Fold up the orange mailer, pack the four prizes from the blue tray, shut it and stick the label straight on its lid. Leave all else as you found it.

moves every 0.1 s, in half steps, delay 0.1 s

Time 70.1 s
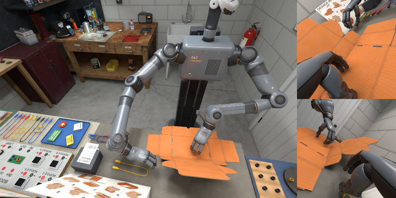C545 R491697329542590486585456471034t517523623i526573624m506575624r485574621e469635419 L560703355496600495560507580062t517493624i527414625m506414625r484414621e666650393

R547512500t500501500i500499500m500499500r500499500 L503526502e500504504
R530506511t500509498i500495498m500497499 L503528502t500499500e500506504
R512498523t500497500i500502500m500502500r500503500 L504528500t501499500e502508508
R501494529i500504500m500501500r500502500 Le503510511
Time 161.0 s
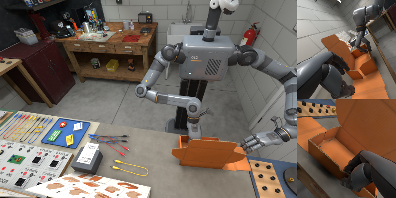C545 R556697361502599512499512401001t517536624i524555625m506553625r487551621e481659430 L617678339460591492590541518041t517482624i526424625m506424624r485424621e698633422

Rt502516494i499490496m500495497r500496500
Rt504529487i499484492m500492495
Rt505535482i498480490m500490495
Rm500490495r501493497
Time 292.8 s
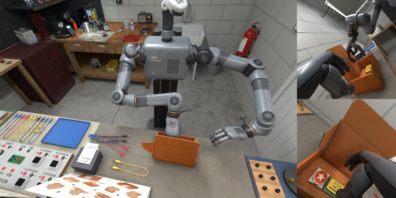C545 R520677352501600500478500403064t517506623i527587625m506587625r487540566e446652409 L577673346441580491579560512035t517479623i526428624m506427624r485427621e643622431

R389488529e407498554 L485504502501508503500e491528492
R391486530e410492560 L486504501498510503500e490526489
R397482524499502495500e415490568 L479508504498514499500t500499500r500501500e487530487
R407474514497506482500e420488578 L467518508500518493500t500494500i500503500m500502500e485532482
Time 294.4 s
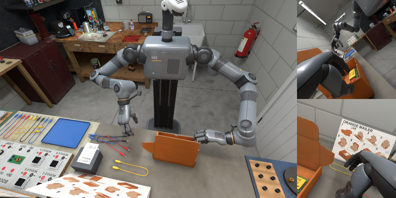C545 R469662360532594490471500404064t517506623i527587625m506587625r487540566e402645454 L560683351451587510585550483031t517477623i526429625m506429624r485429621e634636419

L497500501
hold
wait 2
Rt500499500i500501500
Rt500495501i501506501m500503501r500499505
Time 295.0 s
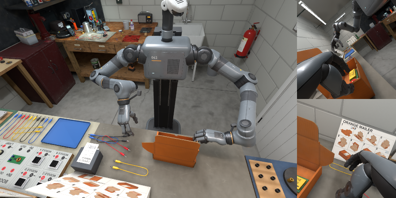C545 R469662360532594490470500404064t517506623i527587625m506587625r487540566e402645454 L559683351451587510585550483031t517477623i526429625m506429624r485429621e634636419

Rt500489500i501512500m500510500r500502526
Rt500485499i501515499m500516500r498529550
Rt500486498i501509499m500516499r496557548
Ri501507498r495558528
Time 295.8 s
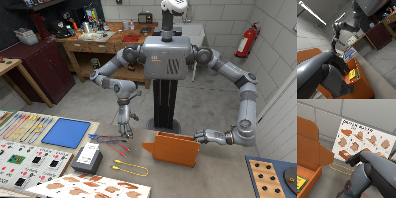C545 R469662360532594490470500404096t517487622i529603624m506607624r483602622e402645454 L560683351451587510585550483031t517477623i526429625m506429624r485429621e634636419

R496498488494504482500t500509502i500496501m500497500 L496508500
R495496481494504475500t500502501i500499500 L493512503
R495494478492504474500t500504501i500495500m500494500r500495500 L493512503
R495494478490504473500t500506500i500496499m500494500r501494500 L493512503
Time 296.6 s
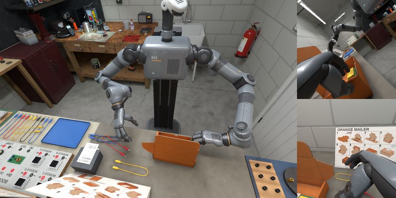C545 R468660352560577478465500406080t517499623i528594625m506596624r483596621e406652462 L557687352451587510585550483031t517477623i526429625m506429624r485429621e632639419

R498496480491504476500t500506500i499495500m500495500r501494500 L497518501
R496496479491504476500t500510500i499494500m500492500r501492500 L499518502
R497498477489506475500t500506500i499494500 L499518502
R498498485492504481500t500505500i499495500m500495500r500495500 L497514501
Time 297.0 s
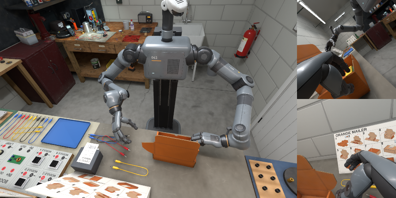C545 R468658347572563471462500407063t517507623i527587625m506587624r484586621e410657465 L557691352451586510585550483031t517477623i526429625m506429624r485429621e631641419

R500498493496502491500t500504500i500495500m500495500r500496500
Rt500510500i500495500m500498500 L500502500500498500500
Rt500501500i500498500m500498500
Rt500504500i500495500m500495500r500495500 Lt500496500i500505500m500505500r500505500
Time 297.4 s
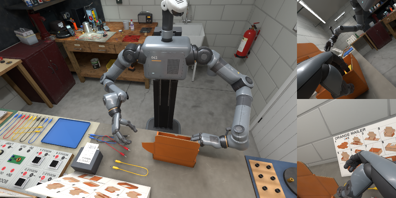C545 R468658346576557468461500408050t517515623i527581625m506582624r484582621e412660466 L557693352451586509585550483031t517477623i526429625m506429624r485429621e631642419

Rt500502500i500495500
Rm500495500r500495500 Li500505500m500505500r500505500
Rt500507500i500496500m500498500r500498500 Lt500497500i500505500m500505500r500505500
Rt501515498i499492499m500496499 Lt500497500i500505500m500505500r500505500
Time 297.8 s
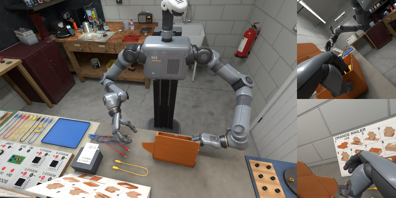C545 R468658346576557468461500408043t517517624i526576625m506577624r485577621e412660466 L557693352451586509585550483022t517473623i525434625m506435624r486434621e631642419

Rt500501500i500499500m500499500 Li500505500m500505500r500505500
Rt500495500i500502500 Lt500497500i500505500m500505500r500501500
Rt499492501 Lt500497500i500505500m500505500
Lt500496500i499505500m500501500
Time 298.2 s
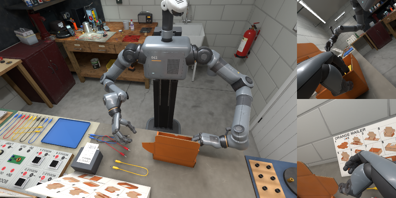C545 R468658346576557468461500408038t517520623i526574624m506575624r485576621e412660466 L557693352451586509585550483013t517470623i525440625m506440625r486437622e631641419

Ri500501500 Lt500496501
Lt500495499i500504499m500503499r500502499
Lt502482494i499512495m500508497r500503499
Lt504470486i498519491m500512495r500505498
Lt504467483i498521490m500512494r500505498
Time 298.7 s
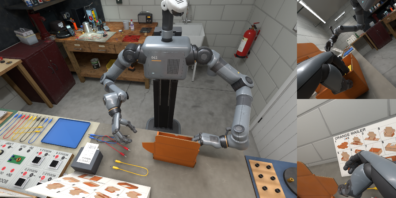C545 R468658346576557468461500408041t517518624i526575624m506575624r485576621e412660466 L557693352451587509585550483008t517467624i524443625m506442625r486438621e631641419

L500504500t505467484i498522490m500513494
L500514500
L500520500
hold
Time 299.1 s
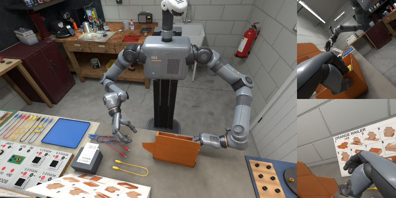C545 R468658346576557468461500408041t517518624i526575624m506575624r485576621e412660466 L557693352451587509585550483005t517465622i524444625m506442625r486439620e631642419

L500518500503500499500
hold
hold
hold
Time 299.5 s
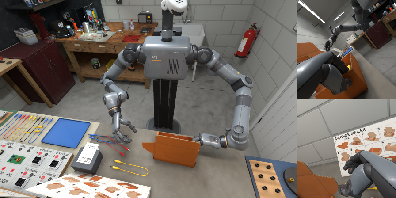C545 R468658346576557468461500408041t517518624i526575624m506575624r485576621e412660466 L557694352451587509585550483004t517463622i524443625m506442625r486438621e630642418

Lt505471486i498524489m500514493
R501502494
hold
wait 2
R524510479t500501500r500497500
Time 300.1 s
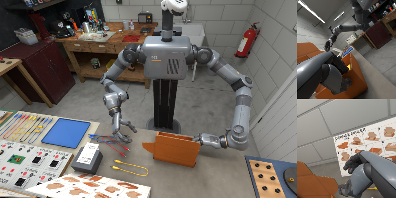C545 R468658346576557468461500408041t517518624i526575624m506575624r485576621e413660465 L557694352451587509585550483004t517463622i524443625m506442625r486438621e630642418

R548518466t501508499i500497500m500498500r500496500
R556526469t500503500i500498500r500498500
R555532479t500504499m500499500r500497500
R550532486t501514497i499492499m500496499 Lt505470485i498522489m500513494r500504499
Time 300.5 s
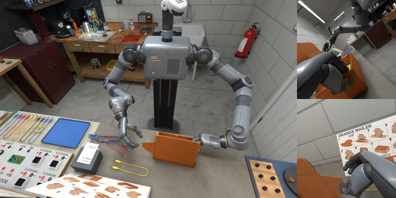C545 R478662341576557468461500408035t517522623i526574624m506574624r485573621e418664459 L557694352451587509585550483004t517463622i524443625m506442625r486438621e630642418

R547530488t500499500i500499500m500499500
R530520490t501509498i500495499m500497499
R511508493t499494502i500501501m500499501
Rt500503500i500498500m500499500
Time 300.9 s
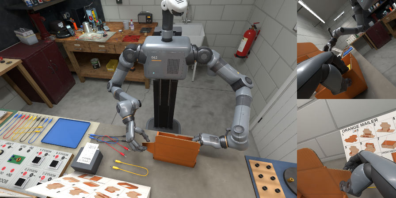C545 R486667339575557468461500408027t517527622i526570624m506572624r485571621e425669456 L557694352451587509585550483004t517463621i524443625m506442625r486438621e630642418

Rt500509498i499494499m500497500r500495500
Rt500502500i500497500m500496500
Rt500500501i500497500r500495500
Rt499498502i500498501m500496501r500495500
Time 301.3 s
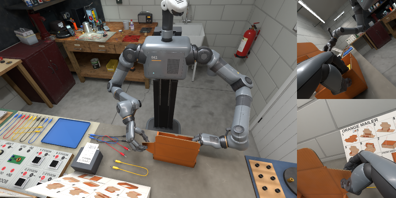C545 R486667339576557468461500408018t517532622i525566624m506568624r486567621e425669456 L557694352451587509585550483004t517463621i524442625m506441625r486438621e630642418

Ri500497500m500496500r500495500
Rt500503500i500496500m500495500r500495500
Rt500504500i500496500m500495500r500495500
Rt500504500i500496500m500495500r500495500
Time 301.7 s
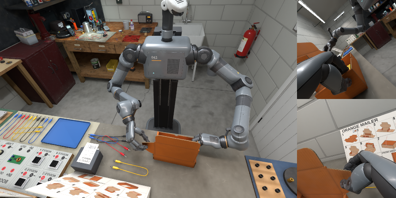C545 R486667339576557468461500408015t517531624i525563624m506564624r486562621e425669456 L557694352451587509585550483004t517463621i524442625m506441625r486438621e630642418

Rt500504500i500496500m500495500r500495500
R501502498t500504500i500496500m500495500r500495500
Rt500504500i500496500m500495500r500495500
Rt500504500i500496500m500495500r500500499
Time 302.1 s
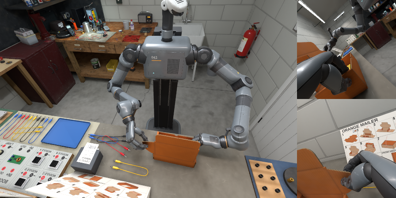C545 R486667339575557468461500408004t517537624i524557624m506557625r487556621e425669456 L557694352451587509585550483004t517463621i524443625m506442625r486438621e630642418

Rt500499500i500495500m500495500r500501499
Rt500503499i500497500m500499499r500498499 Lt505471486i498523490r500506498
Rt502517494i499493497m500496497r500498499
Rt504531486i499487493m500493495r500497499
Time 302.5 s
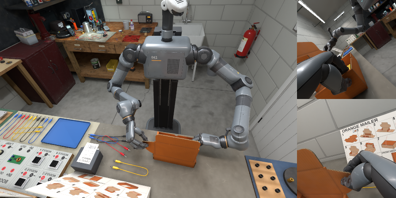C545 R486667339576557468461500408001t517537624i524553625m506554625r487556621e425669456 L557694352451587509585550483004t517463621i524442625m506441625r486438621e630642418

Rt506536481i499483491m500489495r500495498
Ri499482491m500489495
Rt506533482m500488494
hold
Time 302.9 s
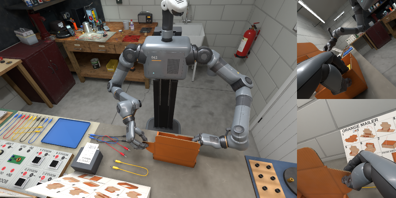C545 R486667339575557468461500408000t516540623i524553624m506554624r487555620e425669456 L557694352451587509585550483004t517463621i524442625m506441625r486438621e630642418

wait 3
R497502498
hold
hold
R499502502500514500500e520514510
R500502504500528500500
R503502507502532501500
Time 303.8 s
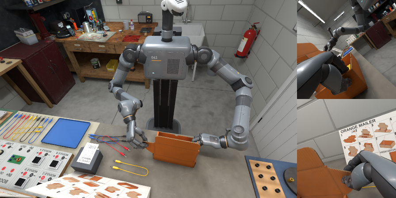C545 R486667339573557463455500411000t516540623i524553624m506554624r487555620e427670457 L557694352451587509585550483004t517463621i524442625m506441625r486438621e630642418

R502502504502532501500
R502502504500532500500
R502502504501532498500
R505502508501532498500
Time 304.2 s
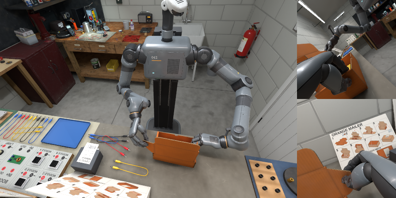C545 R486667340562557447435499424000t516540623i524553624m506554625r487556621e440677461 L557694352451587509585550483004t517463621i524442625m506441625r486438621e630642418

R505502510500532500500e552514510
R507502511500532500500e536508503
R509504512501534498500e522502495
R515504514501536498500e520502486
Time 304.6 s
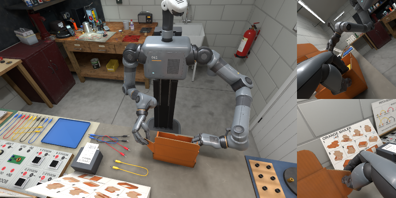C545 R488667343548557434419499441000t516540623i524553624m506554625r487557621e450680463 L557694352451587509585550483004t517463621i524442625m506441625r486438621e630642418

R524504519501534498500e519502481
R531502519501522498500t507533483r501492497e506500478
R534502513t505525489i499487494m500491496r500494498e492496479
R528500508501498498500t501509497i500495498m500497499r500499500e490496485
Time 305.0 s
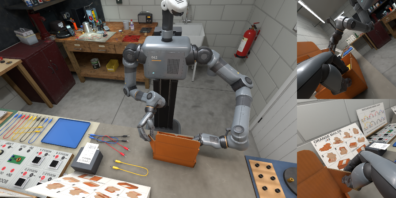C545 R492667347534557425409499459000t516540623i524553624m506554625r487555621e453680459 L557694352451587509585550483004t517463621i524443625m506441625r486438621e630642418

R521498503501494498500t499499500i500499500m500501500r500503501
R518498501501492498500t499499500i500500499m500502500r500504501
R516498500502490501500t500501500m500501500
R513500501502490501500t500500499i500499499r500502500 Lm500514493
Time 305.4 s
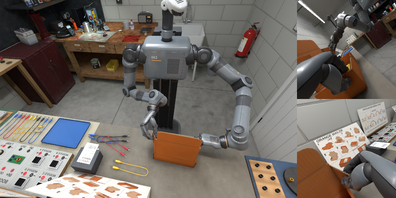C545 R496666349536557426410500456001t516538623i524556625m506556625r487557621e452680458 L557694352451587509585550483004t517463621i524443625m506442625r486438621e630642418

R513498501500490500500t500498499i500500499m500503500r500504500
R512500503500486500500t500490500i501507500m500510500r499509500
R512500503501482498500t500495500i500503500m500504500r500503500
R511502502501480498500t501492501i501507500m500506500r499506500
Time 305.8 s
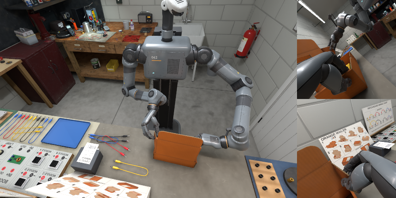C545 R498666350541557429414500449012t516533623i525563625m506562625r486564621e450680458 L557694352451587509585550483004t517463621i524443625m506442625r486438621e630642418

R508502502500480500500t501497501m500502500r500502500
R508502502500480500500t500492501i501509499m500508500r499508500
R510502503500480500500t500497500i500503499m500502500r500502500
R511502504500474500500t500493500i501506499m500506500r499506500
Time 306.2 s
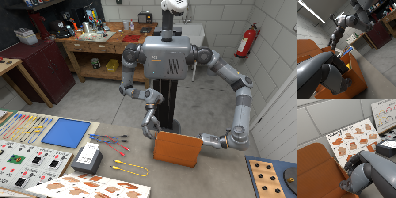C545 R500666351550557435421500439023t517528624i526570625m506566625r486568621e446679461 L557694352451587509585550483004t517463621i524443625m506442625r486438621e630642418

R511502504500466500500t500497500i500501500m500502500r500502500e448482501
R511502504502462501500t500492500i500505500m500508500r499507500
R507502504502462501500t500492500i500505500m500508500r499507500
R483502501500470500500
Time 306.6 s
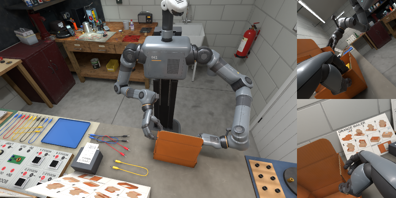C545 R503666353565558451440500420040t517520624i527581624m506573625r485574621e436675461 L557694352451587509585550483004t517463621i524443625m506442625r486439621e630642418

R457502497500478500500
R444500496501480498500i500498500
R439500496500480500500i500497500e423444515
R437498497500482500500i500496500e423436515
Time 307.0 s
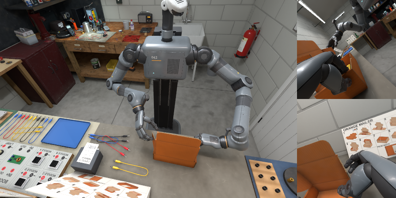C545 R494666354573557463455500411048t517515624i527583624m506578625r485579621e422668464 L557694352451587509585550483004t517463621i524442625m506442625r486438621e630642418

R442498495500484500500i500496501
R465500495500490500500
R488502497
hold
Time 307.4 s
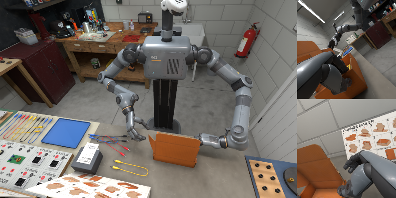C545 R484665354576557470464500407047t517515624i526579625m506578625r485579621e409656466 L557694352451587509585549483004t517463621i524442625m506442625r486438621e630642418

hold
hold
hold
R502500497
hold
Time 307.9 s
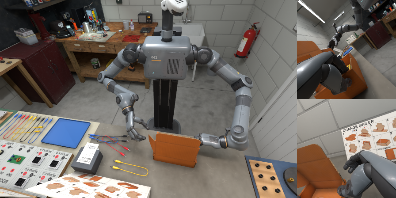C545 R484665354576557470464500407046t517515624i526578625m506578625r485579621e409656467 L557694352451587509585549483004t517463621i524442625m506442625r486438621e630642418

hold
hold
R484514465502488501500
R468522434502478501500t500501500i500499500m500499500r500499500
R477514426500478500500
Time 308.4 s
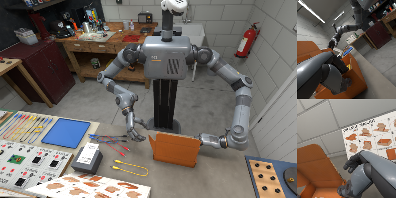C545 R484666352577557473467500406046t517515624i526578625m506578625r485579621e407654464 L557694352451587509585549483004t517463621i524442625m506442625r486438621e630642418

R502504438500484500500t500502500i500498500m500498500r500498500
R533498461500492500500t500504499i500497499m500498499
R553500483t500502500m500498500r500498500
R557500495t500504500i500497500m500498500
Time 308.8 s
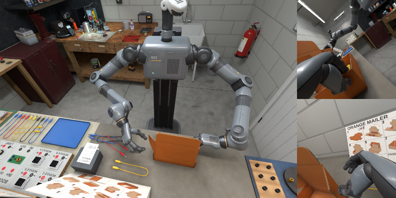C545 R484668340580557483479500402043t517517624i526576625m506576625r485577621e404647450 L557694352451587509585549483004t517463621i524442625m506442625r486438621e630642418

R555502498t500501500m500498500r500497500
R552502499t501504500i500498500e529528483
R548502498t501509498i500495499m500497499r500497500
R537500497t502515497i499492498m500495499
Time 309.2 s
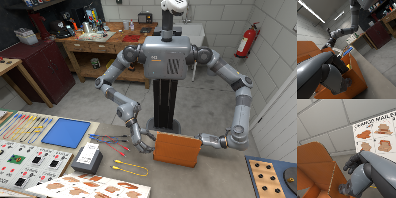C545 R495668339580557483479500402037t516521623i526573625m506574625r485575621e411654446 L557694352451587509585549483004t517463621i524442625m506442625r486439621e630642418

R526502495i499493499m500495499r500497500
R520502494t501510498i500494499r501494500
R519502492t501510498i499493499m500497500
R516502493t501510497i499493498m500496499
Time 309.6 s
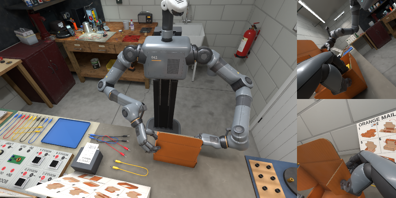C545 R501667339580557482479500402021t517531621i525568624m506570624r485571621e415657443 L557694352451587509585550483004t517463621i524443625m506442625r486439621e630642418

R514502492t502511497i499492498m500496499r500496499
R514502492t501509497r500495498 Lt505472487i498523489m500514493
R512502491t502513496i499489498m500493499r500494498
R510502492t502516494i499488497
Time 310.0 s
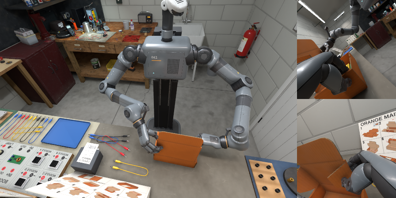C545 R504667338580557482478500402010t517538620i525563623m506566623r486567621e417659441 L557694352451587509585550483004t517463621i524443625m506442625r486439621e630642418

R509502494t502516493i499488496m500494498r500496499
R509504494r500496499
R509504494t502514493i499490496
R509504494t502515493i499489496m500496499
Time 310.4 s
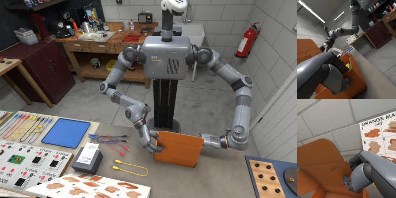C545 R505667336580557482478500402002t517542619i525559622m506562622r486564620e419659440 L557694352451587509585550483004t517463622i524443625m506442625r486439620e630642418

R506504494t503519492i499485495m500492498
R506506494
R506506494t503520491i499484494m500491497
Rt503521490i499484494m500491497
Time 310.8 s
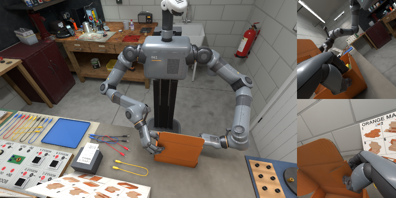C545 R506667335580557482478500402001t517542619i525559623m506561623r486563620e419659439 L557694352451587509585549483004t517463622i524443625m506442625r486440620e630642418

Rt503522490r500496499
Ri499484494m500490497
R505506499
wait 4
Rt503517492i499487495m500492496r500497499
Rt501506498i500496499m500497499r500499500
Rt500499500i500501500m500501500r500501500
Rt500499500i500501500m500501500r500501500
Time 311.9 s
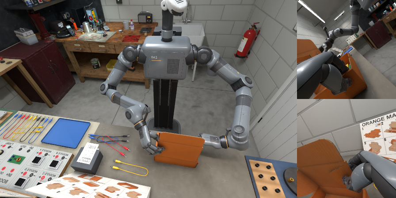C545 R506667335580557482478499402002t517541620i525559624m506561624r486563620e419659438 L557694352451587509585549483004t517463622i524443625m506443625r486440620e630642418

Rt500498500i500502500m500502500r500502500
Rt500498500i500502500m500502500r500502500
Rt500493501i501506500m500506500r499506500
Rt501482502i501514500m500512500r499508500
